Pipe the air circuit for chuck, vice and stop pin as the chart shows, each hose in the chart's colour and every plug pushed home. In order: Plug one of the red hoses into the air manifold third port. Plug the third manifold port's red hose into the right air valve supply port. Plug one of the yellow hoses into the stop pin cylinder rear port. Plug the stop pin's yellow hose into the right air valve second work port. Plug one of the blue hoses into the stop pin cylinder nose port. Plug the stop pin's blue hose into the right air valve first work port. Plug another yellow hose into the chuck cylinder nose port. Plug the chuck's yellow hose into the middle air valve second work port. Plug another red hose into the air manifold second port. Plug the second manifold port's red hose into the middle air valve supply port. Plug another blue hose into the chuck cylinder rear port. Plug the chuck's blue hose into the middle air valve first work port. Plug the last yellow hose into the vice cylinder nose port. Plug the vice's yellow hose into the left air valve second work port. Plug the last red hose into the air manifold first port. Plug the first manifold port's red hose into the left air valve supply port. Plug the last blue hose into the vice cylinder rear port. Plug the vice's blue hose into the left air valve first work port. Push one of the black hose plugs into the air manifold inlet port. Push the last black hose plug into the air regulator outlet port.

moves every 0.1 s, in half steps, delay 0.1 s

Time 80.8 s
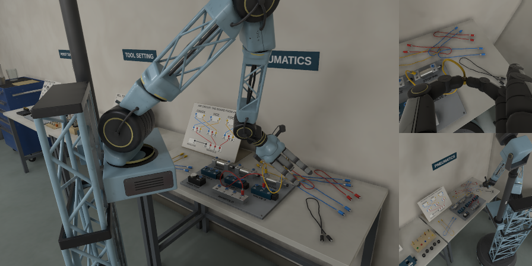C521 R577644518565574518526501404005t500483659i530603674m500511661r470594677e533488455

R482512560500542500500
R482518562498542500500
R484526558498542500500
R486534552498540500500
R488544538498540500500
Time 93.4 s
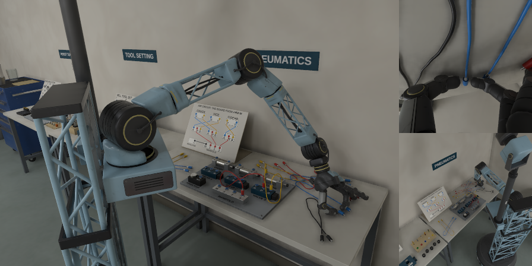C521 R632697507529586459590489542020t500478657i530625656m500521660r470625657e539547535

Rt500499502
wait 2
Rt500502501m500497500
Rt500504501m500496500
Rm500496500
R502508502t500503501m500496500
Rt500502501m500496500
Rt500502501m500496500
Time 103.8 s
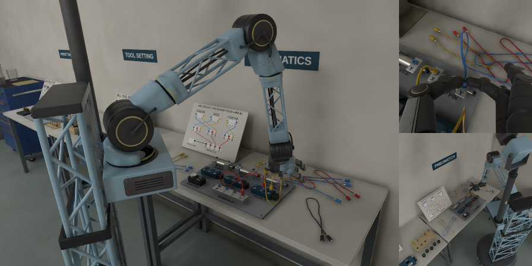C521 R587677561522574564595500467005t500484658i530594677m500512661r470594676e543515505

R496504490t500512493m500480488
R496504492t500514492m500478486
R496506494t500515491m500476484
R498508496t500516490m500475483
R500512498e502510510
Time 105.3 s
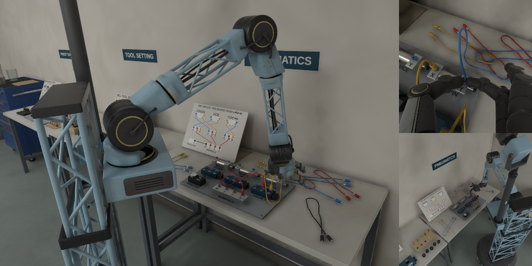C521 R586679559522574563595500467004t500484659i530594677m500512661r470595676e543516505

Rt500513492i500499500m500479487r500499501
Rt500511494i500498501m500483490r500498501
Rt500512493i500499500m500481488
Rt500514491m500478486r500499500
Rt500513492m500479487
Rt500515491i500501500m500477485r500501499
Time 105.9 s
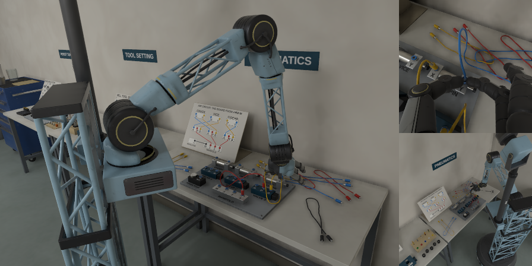C521 R586679559522574563595500467004t500484659i530593677m500511661r470593677e543516505

R500502502t500516489m500475483
R500508502t500517489i500501500m500474482r500502500
Rt500513491i500507496m500480486r500508497
R498504502t500503496i500517491m500495494r500517491
Rt500495499i500523486m500506498r500521488
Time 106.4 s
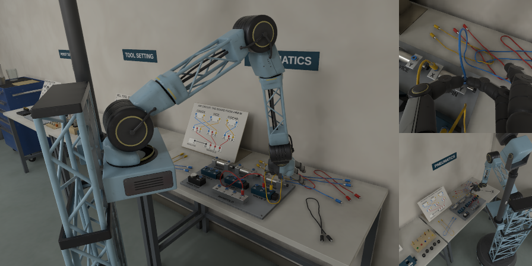C521 R586679559522574564595500467004t500484659i530597675m500512661r470598675e543516505

R498502500t500494500m500508499r500519488
R496490494t500493500i500515488m500509500r500515489
R494474486t500496500i500510492m500505501
R492454480r500505495
R490438476r500503497e474444478
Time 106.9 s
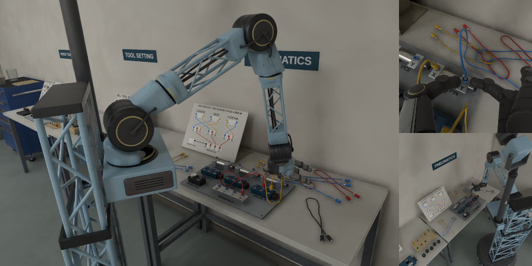C521 R586676558522574563594500467019t500478658i530623658m500520660r470622659e542511503

R488432484r500503497
R486436496
R490458502t500501500
hold
Rr500504496
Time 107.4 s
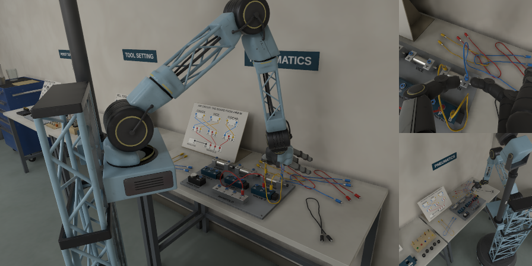C521 R583662556522574563595500467019t500478658i530625657m500520660r470622659e535500500

hold
hold
R492470496498498496500t500498500m500501500
R490442492494496490500r500503497
R496430488484494482500
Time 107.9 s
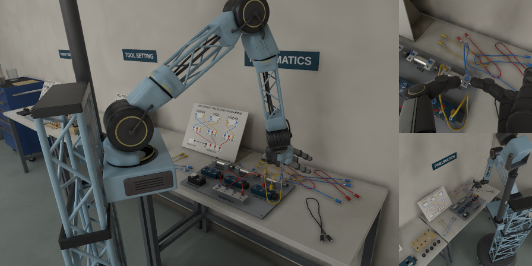C521 R582659555523574563595498468019t500478658i530624657m500520660r470622659e532495499

R512444486476492476500e434444530
R532466484470492474500r500503497e442462540
R546478482468492474500e452478544
R554488476468492476500e462492548
R560492476466492478500e466500554
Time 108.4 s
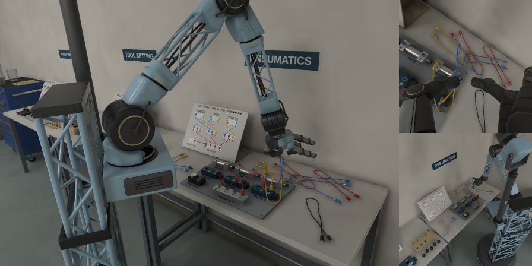C521 R588648550535581548594473478021t500477657i530624657m500521660r470621660e519486507

R560496474464492478500r500503497
R562496476464494478500
R562496474462494480500
R566498474460494482500r500503497
R568500472460494484500
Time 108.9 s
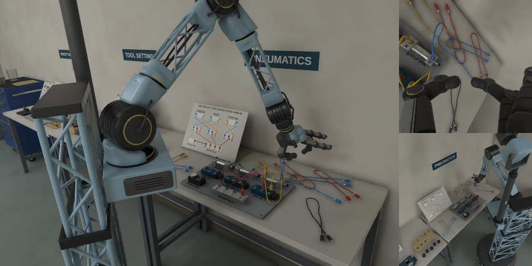C521 R604647543546585526589454496021t500477657i530624657m500521660r470619662e513489520

R570502470460494486500r500503497
R570504470460494488500r500503497
R572508470458494490500r500503497
R574516468458494494500r500503497
R576524470458494496500
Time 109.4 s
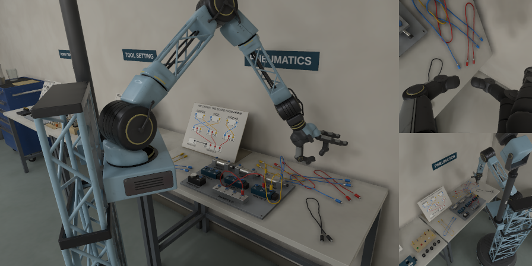C521 R621648535553585500584448518021t500476657i530624657m500521660r470617664e517498526

R572536470458494500500r500505496e564560486
R564548476458492504500e566570488
R550562482460492508500
R534574490462490512500r500505496
R520580496464488514500r500505496
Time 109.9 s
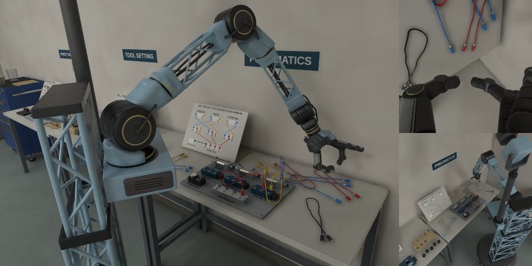C521 R636660528550583474584462540021t500476657i530624657m500521660r470621661e533515523

R514582498466488516500
R510584498472490516500
R508578500476490514500
R504550498486494510500
hold
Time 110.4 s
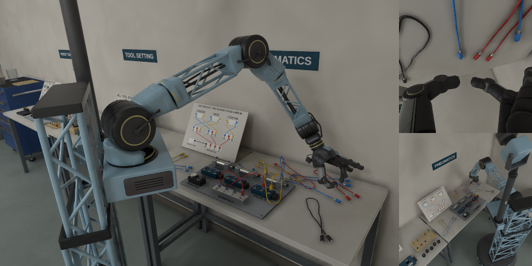C521 R639680527541580457583487554021t500476657i530624657m500521660r470625657e542537525

R500498498
hold
hold
hold
hold
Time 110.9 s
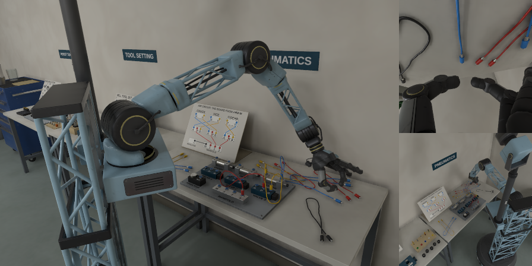C521 R639681527541580457583488555021t500476657i530624657m500521660r470625657e542537525

R502498500
hold
hold
hold
R498520498
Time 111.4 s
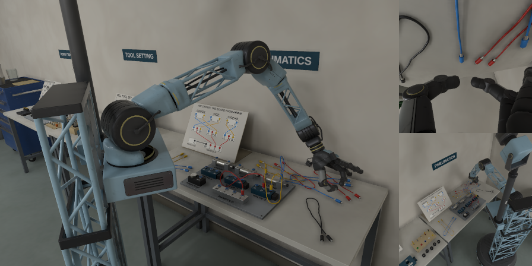C521 R639680527541580457583488555021t500476657i530624657m500521660r470625657e542537525

R496538498
R494552498e508538506
R494550500e506536506
R496544498e506534506
R498538500e504532508
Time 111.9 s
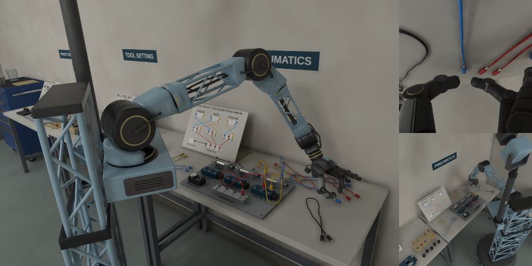C521 R638691527540580456583488555021t500476657i530624657m500521660r470625657e544546526

R500528500e502522504
R498522500e500516504
R500512500e500508502
Re502506500
R500504500
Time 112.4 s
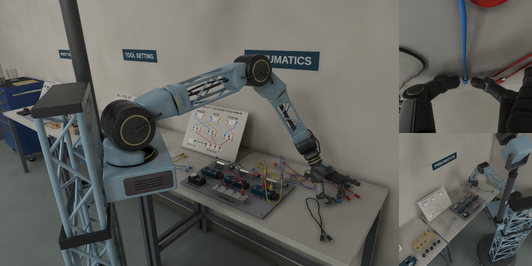C521 R638696527541580457583488555021t500477657i530624657m500521660r470625657e544550527

Rt500500501
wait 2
Rt500503501m500497500
Rt500504501m500495500
hold
Rt500504500m500495500
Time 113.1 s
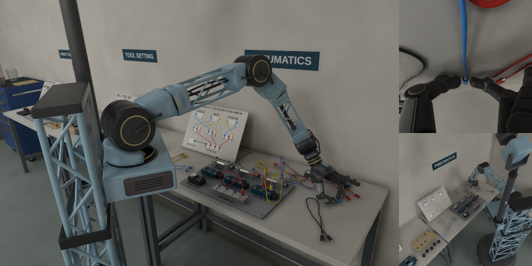C521 R638696527541580457583488555014t500480658i530624657m500517660r470625657e545550527

Rt500503500m500495500
Rt500503500m500495500
Rt500503500m500495500
Rt500503500m500495500
Rt500499500m500499499
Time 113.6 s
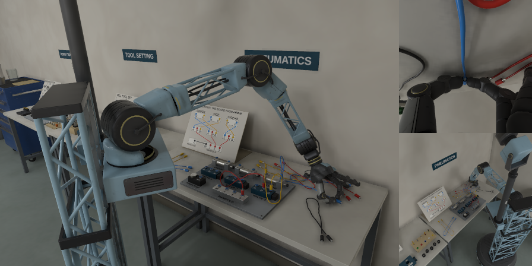C521 R638696527541580457583488555006t500483658i530624657m500512661r470625657e545550527

Rt500504497i500497503m500491494r500496503
Rt500510494i500493506m500483488r500493506
Rt500514492m500477485r500493506
R500498498t500515492i500492506r500492506
R500492498t500515491i500492506m500476484r500492506
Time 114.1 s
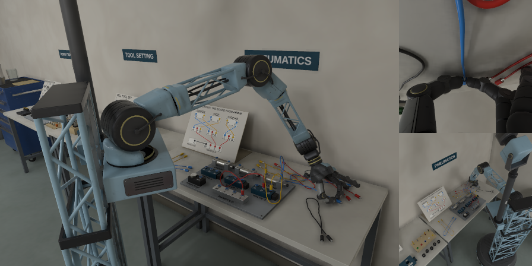C521 R638696527541581457583487555005t500483658i530619662m500511660r470617663e545549527

R500484498t500516491i500492506r500492506
R500476500i500492506r500492505
R500468500t500513493i500492505m500480488r500492505
R500458500t500510495i500492505m500485492r500492505
R500448498t500508495i500492505m500487493r500492505
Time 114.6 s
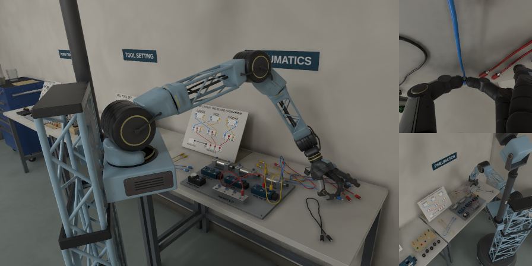C521 R638690527541580457583487555005t500483659i530607670m500511661r470605671e543544526

R500438500i500492505r500492504
R498450500r500495502
R500472500500500500500
Ri500499500r500496501
hold
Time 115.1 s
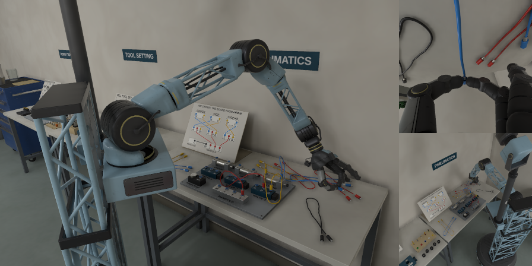C521 R638680527541580457583487555005t500483659i530599675m500511661r470597675e542536525

hold
Ri500498501
hold
hold
R500500500
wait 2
R496460500494488506500
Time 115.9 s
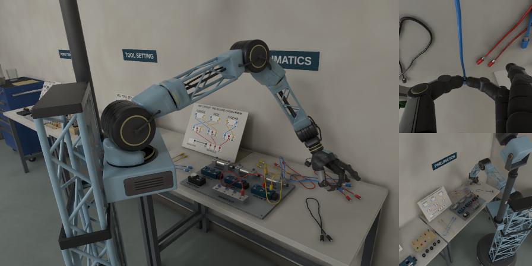C521 R638680527541580457583487555005t500483659i530597676m500511661r470594676e542536525

R492418500488478512500e490432472
R490390502486470516500t500509495i500499500m500486492
R488394500486468518500t500510494m500484490
R490394502484466518500t500512493m500482489
R486392502484466518500t500513492i500499500m500479487
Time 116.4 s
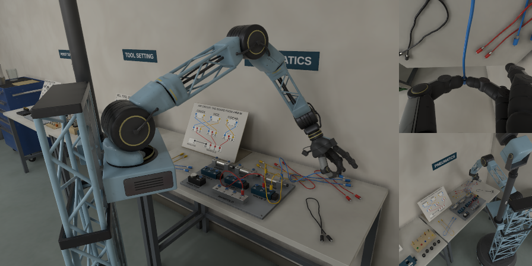C521 R636660527541581458569502572005t500483659i530596676m500511661r470594676e537517517

R482394504484466518500t500515491m500477485
R478398504484468518500t500516490m500475483
R468408508484468520500e472432460
R456418508484468520500e470436462
R446432510484466520500e468442468
